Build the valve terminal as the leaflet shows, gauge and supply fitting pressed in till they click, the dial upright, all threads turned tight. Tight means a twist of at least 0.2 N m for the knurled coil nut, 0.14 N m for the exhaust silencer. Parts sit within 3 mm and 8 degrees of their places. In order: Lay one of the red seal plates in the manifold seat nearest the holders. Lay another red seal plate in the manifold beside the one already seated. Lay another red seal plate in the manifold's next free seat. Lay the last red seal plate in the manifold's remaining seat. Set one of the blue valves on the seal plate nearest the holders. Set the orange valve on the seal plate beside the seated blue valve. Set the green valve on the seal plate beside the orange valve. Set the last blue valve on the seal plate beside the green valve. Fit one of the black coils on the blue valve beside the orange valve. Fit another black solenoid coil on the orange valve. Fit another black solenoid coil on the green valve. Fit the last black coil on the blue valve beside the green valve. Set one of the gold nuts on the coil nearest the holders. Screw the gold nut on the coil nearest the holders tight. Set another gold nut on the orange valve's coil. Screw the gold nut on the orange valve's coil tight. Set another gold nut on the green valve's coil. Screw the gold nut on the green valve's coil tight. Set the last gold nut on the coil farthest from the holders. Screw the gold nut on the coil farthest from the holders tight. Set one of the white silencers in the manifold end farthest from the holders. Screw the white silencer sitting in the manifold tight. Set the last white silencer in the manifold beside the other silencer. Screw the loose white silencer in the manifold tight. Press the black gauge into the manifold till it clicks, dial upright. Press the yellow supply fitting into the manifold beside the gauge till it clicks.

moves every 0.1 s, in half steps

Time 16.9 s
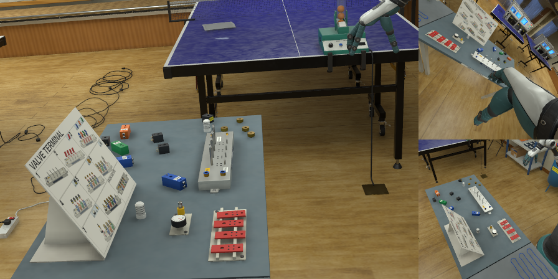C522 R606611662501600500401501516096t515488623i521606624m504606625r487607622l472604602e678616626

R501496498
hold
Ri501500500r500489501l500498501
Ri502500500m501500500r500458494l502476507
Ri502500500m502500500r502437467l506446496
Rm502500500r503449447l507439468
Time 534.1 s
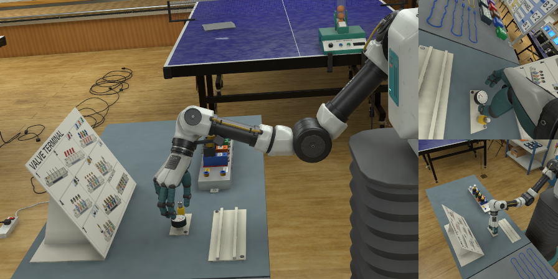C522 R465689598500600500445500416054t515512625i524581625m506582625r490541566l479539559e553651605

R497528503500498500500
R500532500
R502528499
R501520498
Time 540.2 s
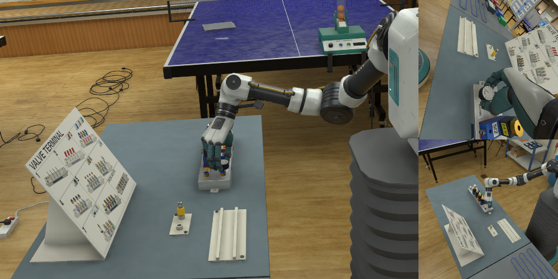C522 R495689663500600500445500417032t515524624i523571625m506571625r490542556l478541551e580646658

R501504498
R502502499
hold
hold
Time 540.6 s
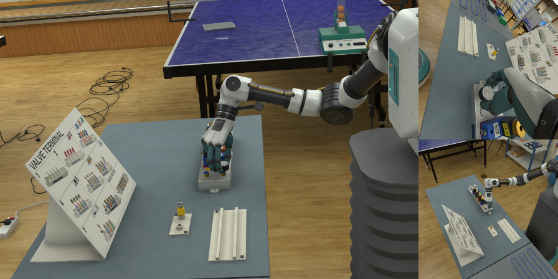C522 R495690663500600500445500417032t515524624i523571625m506571625r490542556l478541551e580647657

R501502498t503533488i498481495m500483494r499501500l500501500
R501508498t505546478i497474491m499476490
R501512498t506547476i497473490m499475489
R504514499t506548475i497472490m499475489
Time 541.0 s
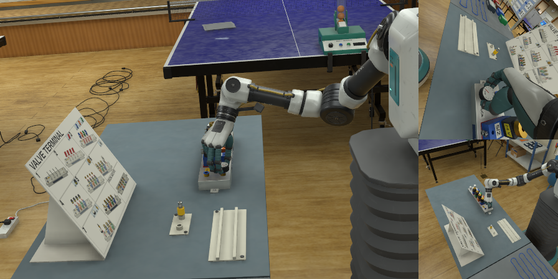C522 R495691663499600501445500417031t514525624i524571625m506571625r489543556l478542551e580647657

R502520499
R502526499
R503530497t507548475i495474491
R504532499
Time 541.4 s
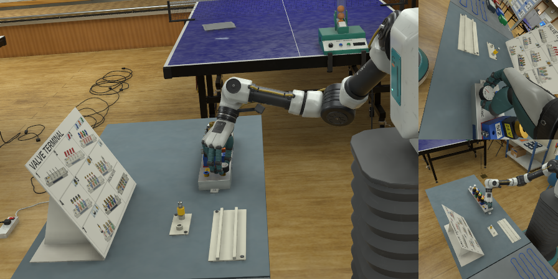C522 R495691663498600501445500417030t514525624i524570625m507571625r489543556l478542551e580647657

R502532499
R502532499
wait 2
R502524499
R502514499
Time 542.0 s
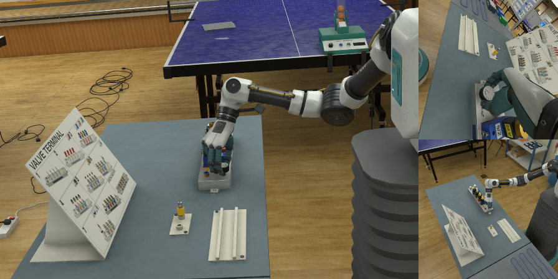C522 R495691662498600501445500416031t514525624i523571625m506571625r489543556l478542551e579647656

R502506499
R502498499
R502494499
R502490499
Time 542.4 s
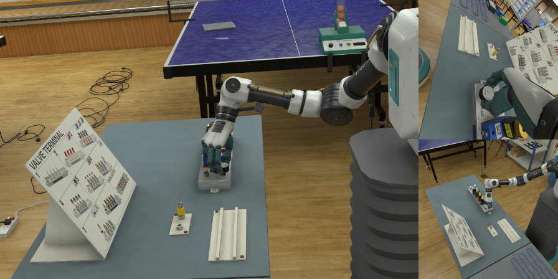C522 R495691663500600500445500417031t514525624i523571625m506571625r489543556l478542551e580647657

hold
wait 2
Rt503527491i499486496m499486495
Rt501500500i500499500m500499500
Rt500498500i500502500m500502500
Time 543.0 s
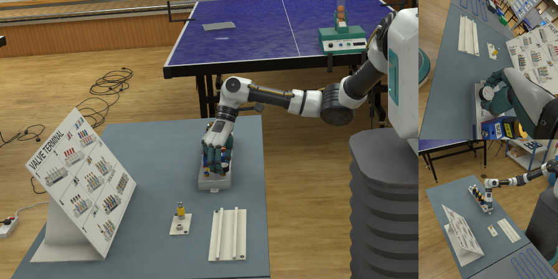C522 R495691663500600500445500417034t514523624i524572625m506572626r489543556l478542551e580647657

Rt500496500i499504500m501504500
Rt500488500i499509500m500509500r500499502l500499501
Rt501490500i500510500m500509500r500498504l501498505
Rt501495500i501505500m500505500r500499503l500499503
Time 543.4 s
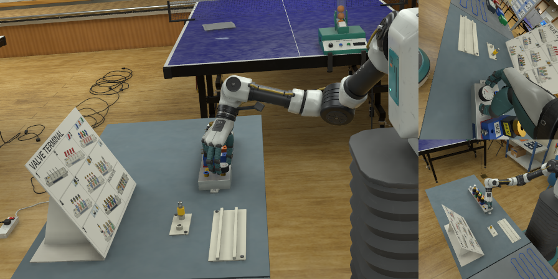C522 R495690663500600501445500417051t514514624i523581626m506580626r490542558l478541553e580647657

Ri501498500m500498500r500499507l501499505
R501490496l501499504
R501478496t501501500
R501456498l500500502
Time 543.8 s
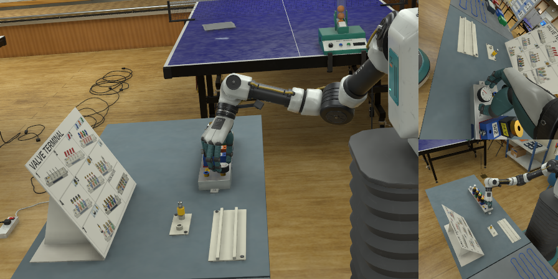C522 R495689663500600501445500417049t515514624i524579626m506579626r490541565l479539558e580647658

R504430499r500500501l500500501
R496420486500504500500
R483422469500508500500
R465442441500516500500
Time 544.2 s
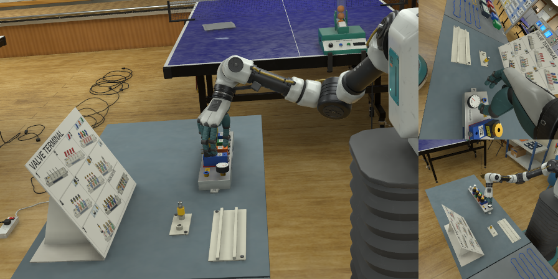C522 R492672659500600501441501419049t515515624i524579626m506579626r490541566l478539559e579643660

R450472414500524500500
R439492398498530501500
R436498395500532500500
R436496395500532500500
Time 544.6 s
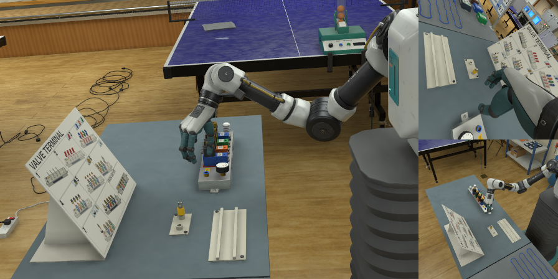C522 R479671637500600500425500434049t515515624i524579626m506579626r490541566l478539559e568652641

R439496396500530500500
R442508402501528502500
R447528413502526501500
R461546434502520499500
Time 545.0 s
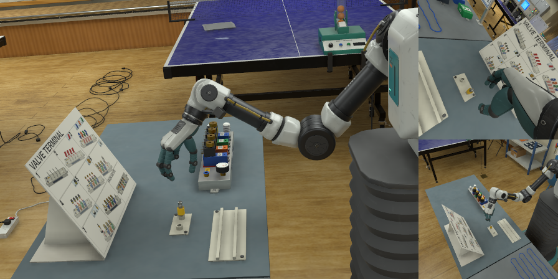C522 R466675618501600500413501451049t515515624i524579626m506579626r490541566l478539559e558654616

R479556460501512502500
R491552482501506502500
R498536494
R501516498
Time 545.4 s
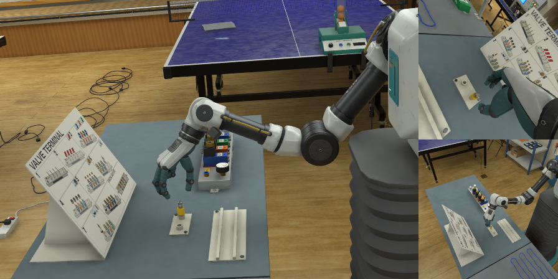C522 R464685614500600500411500455049t515515624i524579626m506579626r490541566l478539559e558655610

R501504498
hold
R501496498
hold
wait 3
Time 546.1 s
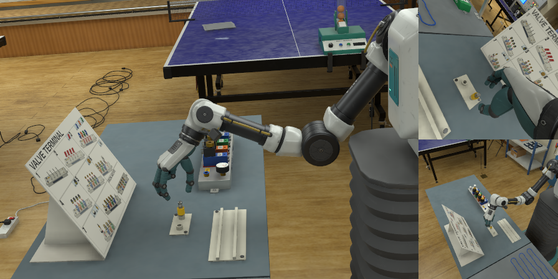C522 R464685614500600500411500454049t515515624i524579626m506579626r490541566l478539559e559656609

R507498494t500505500i500494500m500494500
R510502489
R510512489i500494500m500494500
R508522492t500504500i500496500
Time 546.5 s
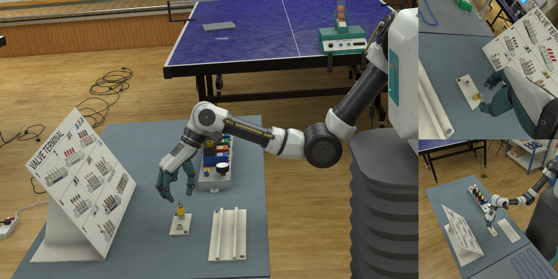C522 R465687613500600500411500454039t515519624i524573626m506573626r490541566l478539559e560657608

R505528495i500498500
R501528498t500509499i499494499m500494499r500500499
R501528498t500502500i500500499m500499500r500499500
R503526497i500501500
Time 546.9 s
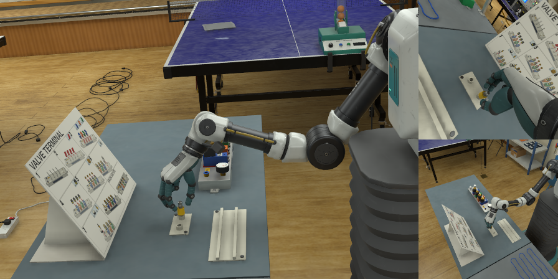C522 R466693612500600500411500454028t515525624i523568625m506568625r490540565l478539559e562658608

R501516498r500500501
R501508498
hold
hold
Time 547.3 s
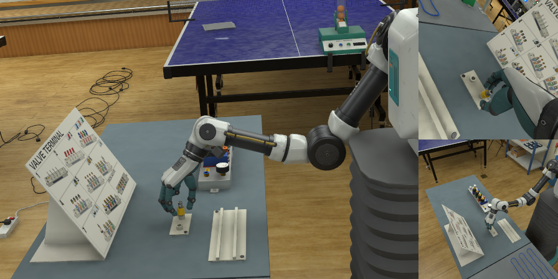C522 R466697612500600500411500454032t515523624i524571625m506570626r490540566l478539559e562658608

hold
Rt500512500i500488500m500488500
hold
Rt500512500i500488500m500489500
Rt500504499i499498499m500498499r500500499
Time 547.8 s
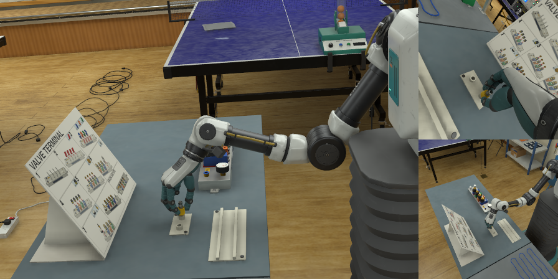C522 R466696612500600500411500454014t515532625i524561626m506561626r490540566l478539559e562658608

Rt501509497i499497498m500497497r500500497l501500498
R502498499t501514494i499495497m500494496
R502490499t501513495i499494498r500500497l501500497
R502474499t501513496i499493498m500493497r500500497
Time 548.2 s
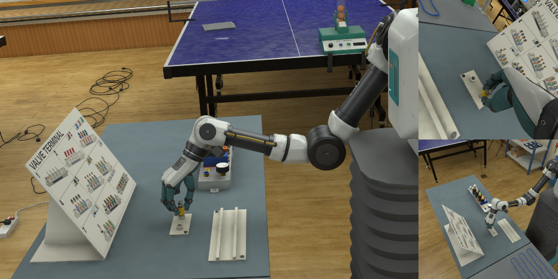C522 R466697612500600500411500454012t515534624i524561625m506561625r490540564l479539557e562658608

R502450499l501500498
R502424499r500500497l500500498
R503408505
R509404516500498500500r500501497l500500498
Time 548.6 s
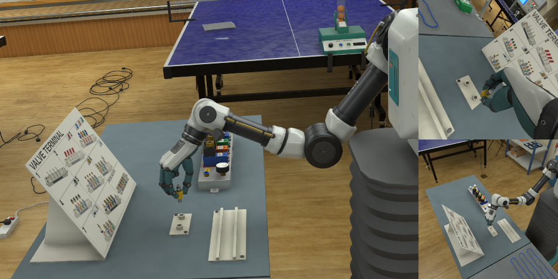C522 R466685613500600500411500455012t515534624i524561625m507561625r490540561l479539555e560656608

R515412540500494500500
R524426566500490500500r500501497l500501498
R532448589500486500500
R536474602498484501500
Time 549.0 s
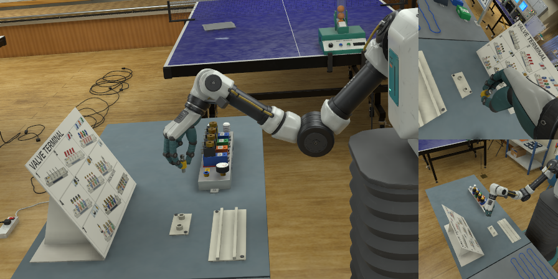C522 R470667626499600501414500449012t515534624i524561625m507561625r490541557l478540552e559653623

R538490610498484499500r500501499l500501499
R538496612500484500500
R538496610500484500500
R538500610500484500500r500501499l500501499
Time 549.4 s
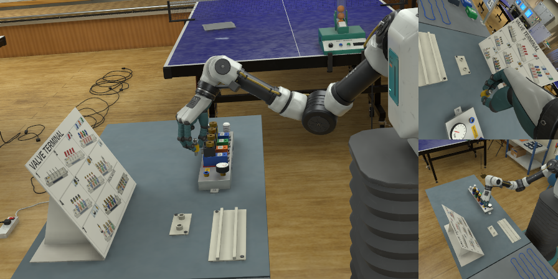C522 R478666651500600500421500438012t515534624i524561625m507561625r490542556l478541551e567647648

R530518587500486500500
R516550545
R506568513
R501566498
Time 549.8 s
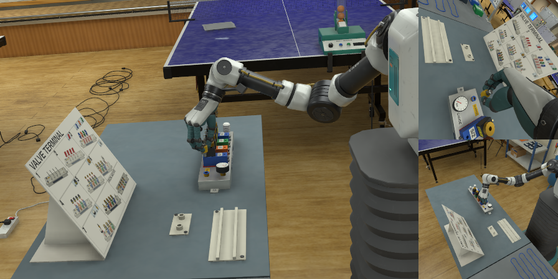C522 R483675663500600499425500434012t515534624i524561625m507561625r490543556l478542551e571644655

R503552495
R503534497
R502514499
R501504498
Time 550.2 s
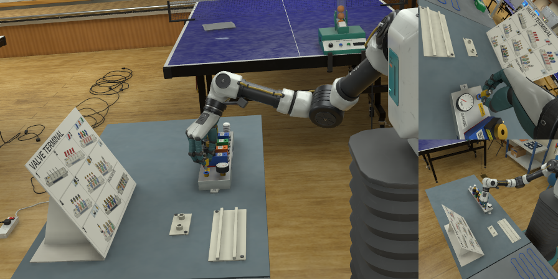C522 R483684663500600500425500434012t515534624i524561625m507561625r490543556l478542551e572646653

hold
hold
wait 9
R502498499
R502500501
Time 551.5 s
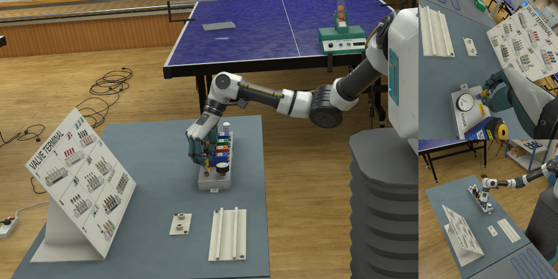C522 R483685663500600500425500434012t515534624i524561625m507561625r490543556l478542551e572646653

R502504499
R502506499
R501506498
R501506498
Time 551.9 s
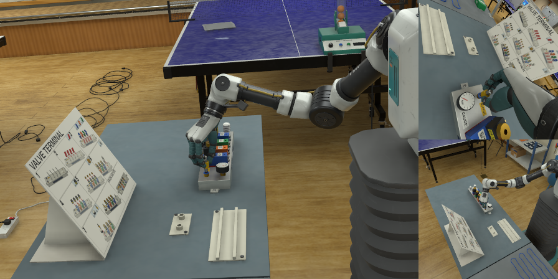C522 R483686663500600500425500434012t515534624i524561625m507561625r490543556l478542551e572647652

R501506498
R503504497
hold
R502498499
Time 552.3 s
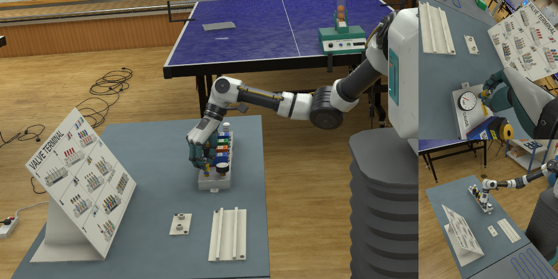C522 R483688663500600500425500434012t515534624i524561625m507561625r490543556l478542551e572647652

hold
hold
R501502498t501516494i498491497m499492497l501500501
R501508498t503527489i497485495m499486495r500500501
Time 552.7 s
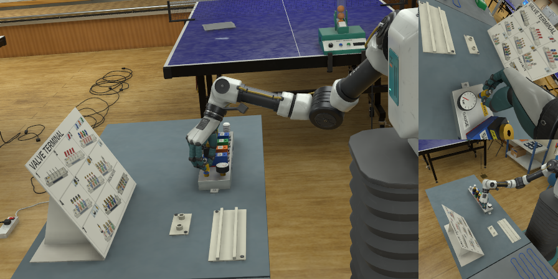C522 R483689663500600500425500434012t515534624i524561625m506561625r490543556l478542551e572647652

R503512497t504533484i497482493m499484492
R504514499t504533484m499484492
R504520499m499484492r499501499
R503524497
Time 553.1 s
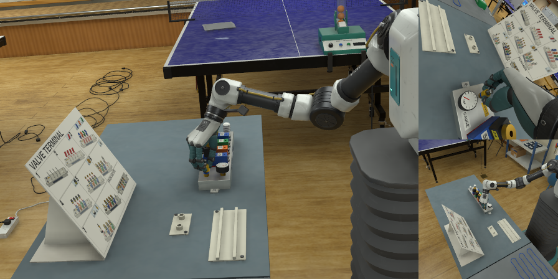C522 R483690663499600500425499434009t516535623i525560625m506560625r490543557l478542551e572647651

R501530498l500500499
R501532498
R501532498
hold
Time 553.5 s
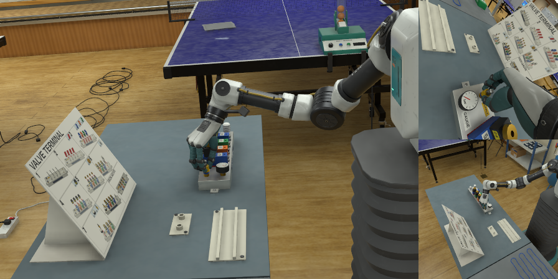C522 R483690663498600500425499434009t516535623i525560625m506560625r490543556l478542551e571647651

hold
R501522498
R503514497
R501506498
R501498498
